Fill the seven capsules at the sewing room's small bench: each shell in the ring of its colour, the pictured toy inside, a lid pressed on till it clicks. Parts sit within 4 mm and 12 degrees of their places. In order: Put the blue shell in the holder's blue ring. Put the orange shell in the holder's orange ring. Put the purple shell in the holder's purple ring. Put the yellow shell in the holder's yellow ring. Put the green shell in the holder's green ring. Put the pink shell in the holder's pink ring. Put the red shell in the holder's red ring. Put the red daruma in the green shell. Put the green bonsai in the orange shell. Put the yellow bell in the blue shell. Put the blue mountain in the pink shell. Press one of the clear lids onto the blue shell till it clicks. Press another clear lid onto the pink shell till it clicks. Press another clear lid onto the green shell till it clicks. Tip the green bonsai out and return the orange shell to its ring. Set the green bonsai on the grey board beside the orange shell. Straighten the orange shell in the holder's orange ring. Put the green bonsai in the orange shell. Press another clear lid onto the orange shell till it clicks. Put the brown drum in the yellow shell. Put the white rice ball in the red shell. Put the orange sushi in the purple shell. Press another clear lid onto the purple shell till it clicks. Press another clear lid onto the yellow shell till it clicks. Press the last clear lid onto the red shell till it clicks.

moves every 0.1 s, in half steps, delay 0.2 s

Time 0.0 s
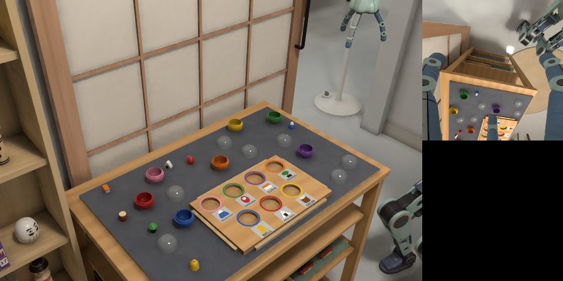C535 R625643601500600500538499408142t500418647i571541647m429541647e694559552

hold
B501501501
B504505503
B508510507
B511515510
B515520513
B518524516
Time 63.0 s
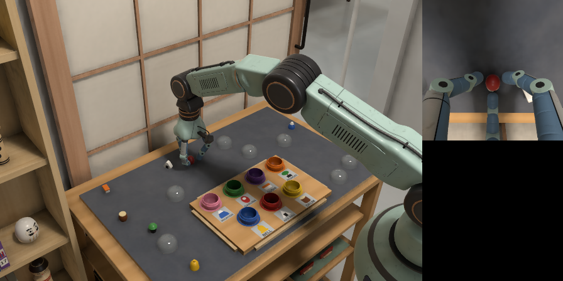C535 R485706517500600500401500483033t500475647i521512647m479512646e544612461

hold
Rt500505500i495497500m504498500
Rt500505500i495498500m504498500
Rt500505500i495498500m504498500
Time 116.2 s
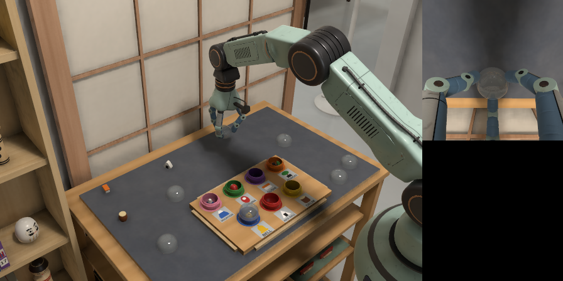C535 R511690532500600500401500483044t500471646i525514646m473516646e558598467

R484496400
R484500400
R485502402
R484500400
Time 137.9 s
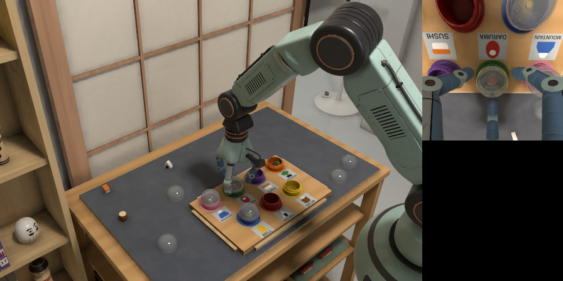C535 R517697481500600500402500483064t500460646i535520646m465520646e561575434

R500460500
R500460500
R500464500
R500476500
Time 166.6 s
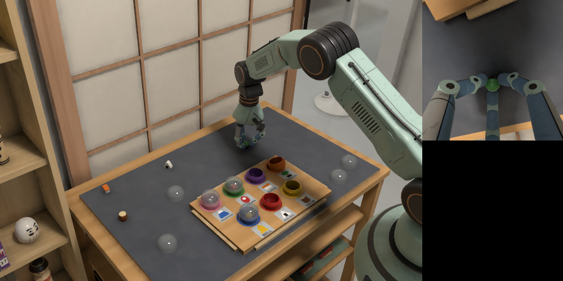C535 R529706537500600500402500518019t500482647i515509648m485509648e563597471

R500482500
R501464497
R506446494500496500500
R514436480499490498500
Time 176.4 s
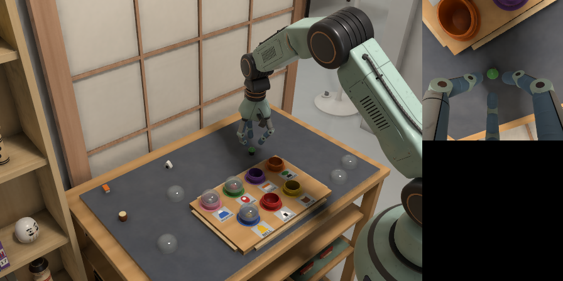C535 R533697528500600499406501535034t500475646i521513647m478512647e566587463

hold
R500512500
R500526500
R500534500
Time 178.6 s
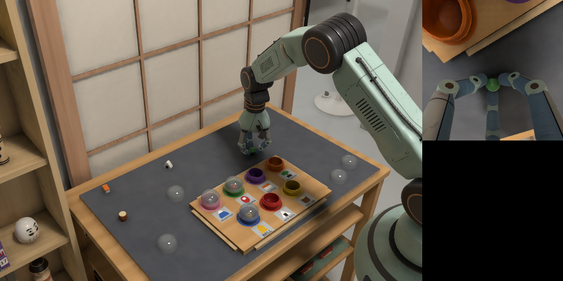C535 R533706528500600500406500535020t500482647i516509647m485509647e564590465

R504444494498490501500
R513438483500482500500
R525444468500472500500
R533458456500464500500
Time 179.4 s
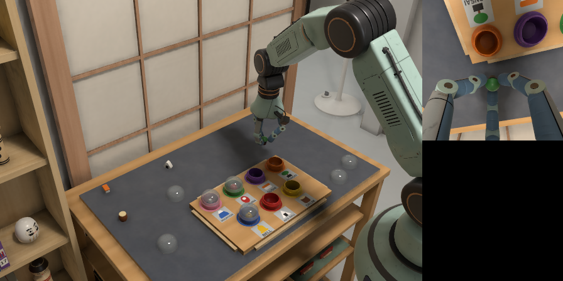C535 R543689515500600500400500501020t500482646i516509646m485508647e572575452

R526528465500480500500
R515526482500488500500
R506514494
hold
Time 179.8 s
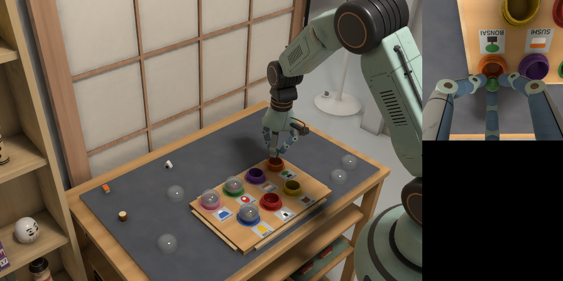C535 R549693508500600500401500485020t500482646i515509646m484508647e574572448

hold
hold
R498512501
R496524501i498499499m504500499
R496526501
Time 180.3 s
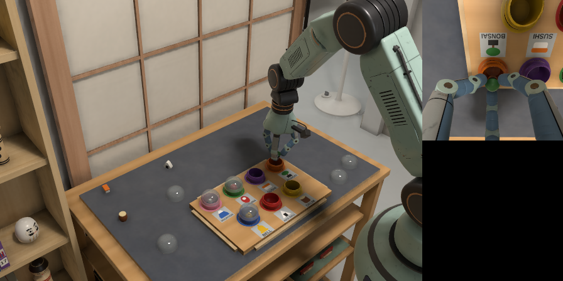C535 R549695507500600500401500483020t500482646i515509646m484508647e574572448

R500520500
R502510499
hold
Rm503498499
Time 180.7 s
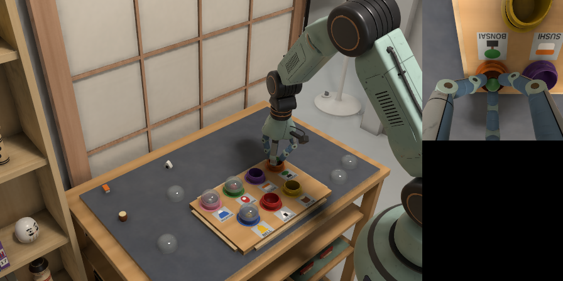C535 R549699507500600500401500483020t500482646i516509646m485509647e572574451

hold
Rm502498499
Rt500501500i499500500m501500500
Rt500499500i501501500m499501500
Rt500496500i503502500m497502500
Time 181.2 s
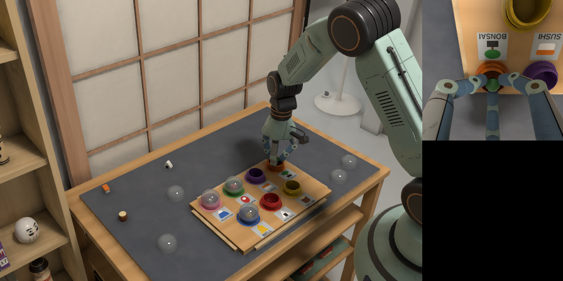C535 R549699507500600500401500483020t500482646i516509646m485509647e572574451

Ri503502500m497502500
hold
hold
R498496501t500497501i503501501m498502501
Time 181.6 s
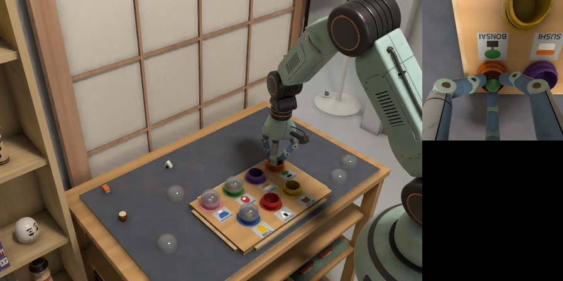C535 R549699507500600500401500483023t500480645i517510646m483510646e572574451

R498490501t500498501i503501501m497502501
R500480500t500500501i501501500
R500472500m498500500
R500470500m499500499
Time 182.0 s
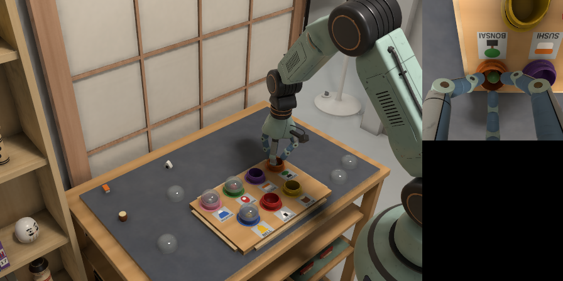C535 R549698508500600500401500483029t500478646i520511647m481512647e572574450

R500474500
R502484499t500499500
hold
R500500500
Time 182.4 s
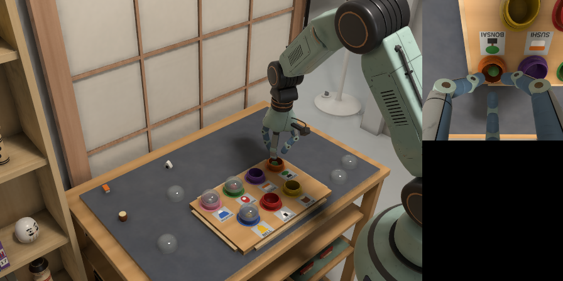C535 R549692507500600500401500484029t500478647i519511646m480512646e574571447

hold
R502498499t500494499i505503500m495503500
R515492501t500483499i515508500m485508500
R535484503497498499500t500484500
R559486505498494501500
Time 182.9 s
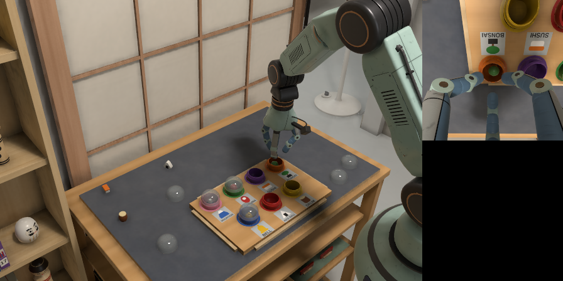C535 R550691508500600500401500483042t500470646i525514646m475515646e575571447

R576492505500490500500
R589496505500486500500
R598498506499482498500
R602500507499480498500
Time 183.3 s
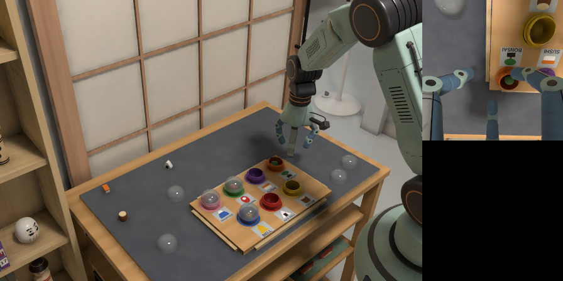C535 R563689508500600499402499478063t500460647i534519646m466520646e580568447

R604502506499478498500
R602504507501478497500
R598508506501480497500
R587516506499482498500
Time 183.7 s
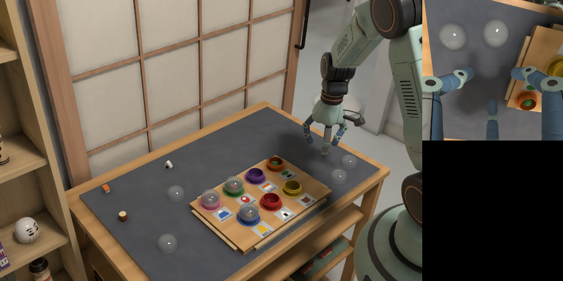C535 R585689510500600499407499463063t500460647i534519646m465520646e589565448

R572524505500486500500
R550530504502492499500
R530530502501494497500
R513518502
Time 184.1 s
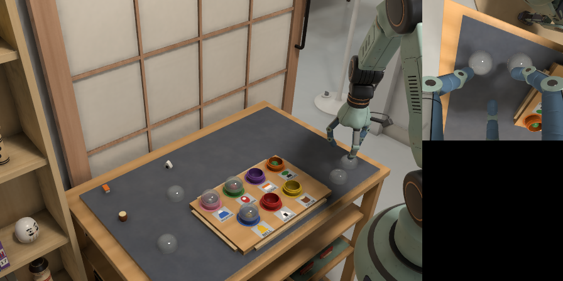C535 R603693511499600499412499452063t500460647i534519646m465520646e597565453

R503506501
hold
hold
R507510513
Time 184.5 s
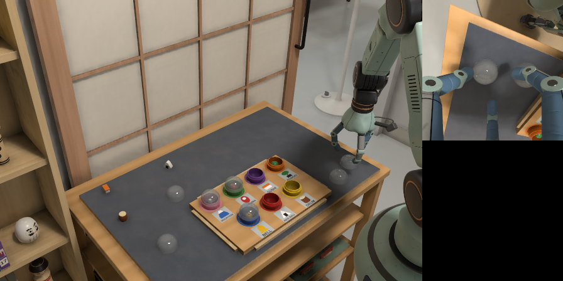C535 R606696511500600500413500450063t500460647i534519646m465520646e599567456

R512524521
R509536518
R503544509
R501538504
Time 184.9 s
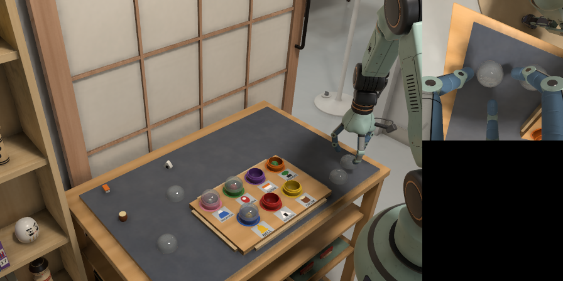C535 R607701514500600499413500450063t500460647i534519646m465520646e600570461

R500526500
R499514498
hold
hold
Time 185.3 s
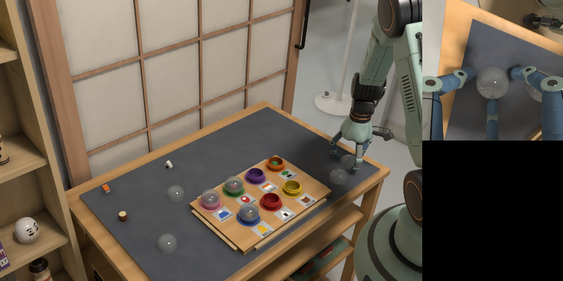C535 R607707515500600500413500450063t500460647i534519646m465520646e599573466

hold
Rt500505500i496498500m504498500
hold
Rt500505500m504498500
Rt500505500i496498500m504498500
Rt500505500m504498500
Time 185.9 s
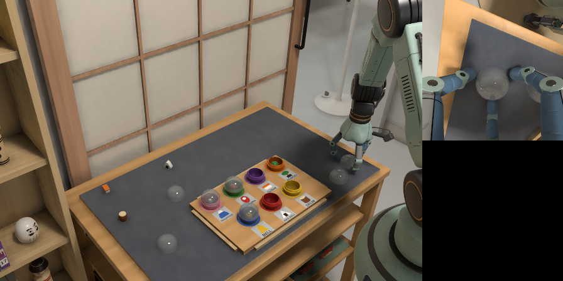C535 R607707515500600500413500450056t500464647i531518646m468518646e599573466

Rt500505500i496498500m504498500
Rt500505500i496498500m504498500
Rt500501500i500500501m500499500
Rt500505498i495497498m505496498
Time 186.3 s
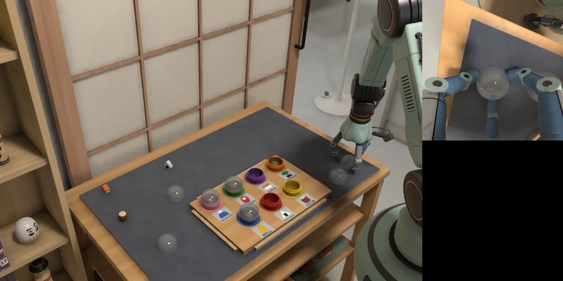C535 R607707515500600500413500450048t500469647i528516646m472517647e599573466

Rt500509497i490494496m511493496
Rt500512496i486492495m515491495
hold
R500492500m513492495
R500478500
R498460501501502502500
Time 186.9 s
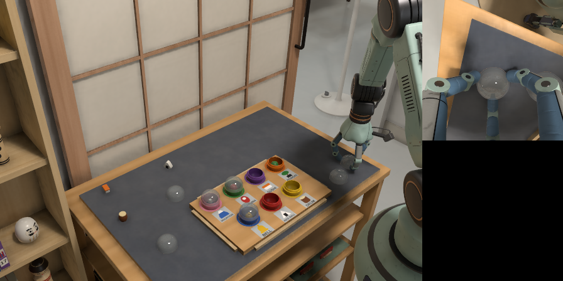C535 R607707515500600500413500450044t500471647i526515646m474516646e599572465

R491444499501504502500
R471436497500508500500
R442438493499512498500
R416452491498516501500
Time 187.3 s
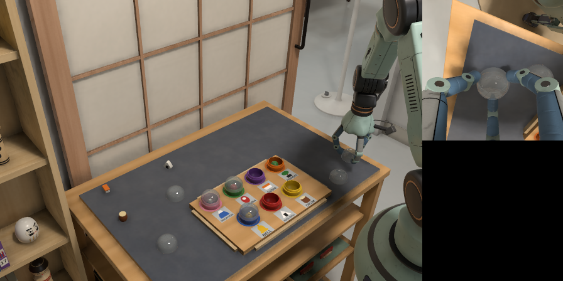C535 R606697514500600500412500452044t500471647i526515646m474516646e599567457

R401476488498516501500
R394492488500518500500
R392498487501518502500
R392500487499518503500
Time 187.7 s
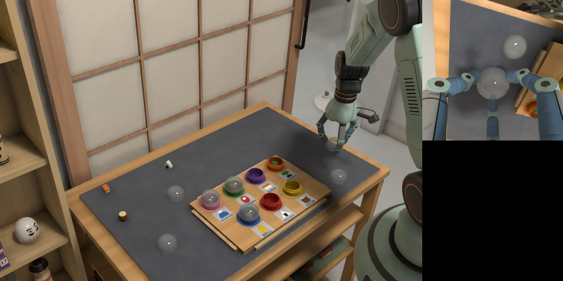C535 R587689512501600500407500463044t500471647i526515646m474516646e590566449

R390502488499518503500
R398508487501516502500
R409512487501514502500
R429518491499512503500
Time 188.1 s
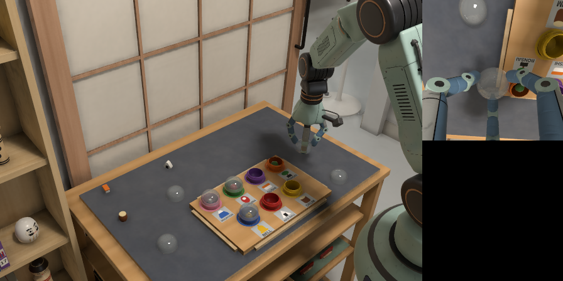C535 R563689509500600500403500476044t500471647i526515646m474516646e580568447

R454526495499508503500
R473524497
R489512500
R498502501500500500500
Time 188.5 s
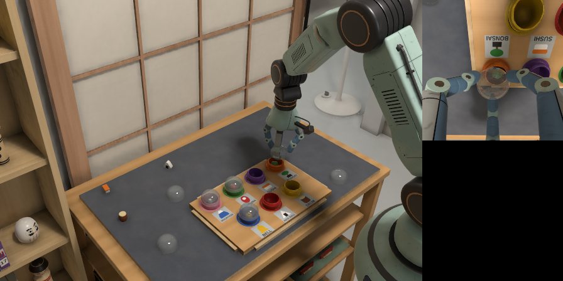C535 R550693508500600499401500483044t500471647i526515646m474516646e574572448

hold
hold
R502512499
R504522499
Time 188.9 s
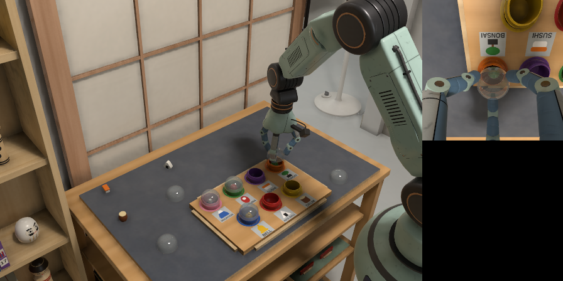C535 R549694508500600499401500484044t500471647i527515646m474516646e574572449

R502520499
R500514500
R500512500
R500510500
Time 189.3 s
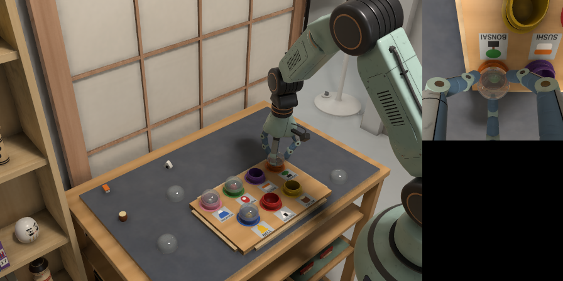C535 R549698507500600500401500484044t500471647i527515646m473516646e573574450

R500508500
R500506500
R500506500
hold
hold
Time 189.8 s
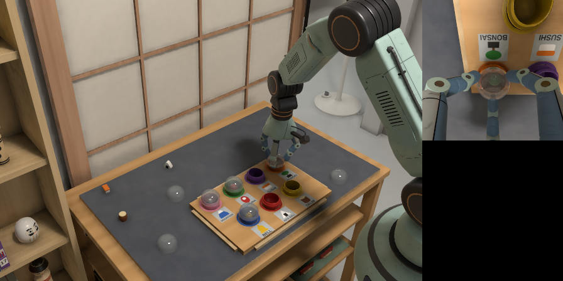C535 R550699507500600500401500484045t500471647i527515646m473516646e572574451

R500508500t500518492i477487489m522486489
R500512500t500528486i466480479m534479479
R500516500t500531484i464479476m536478476
R500520500
R500526500
R500530500
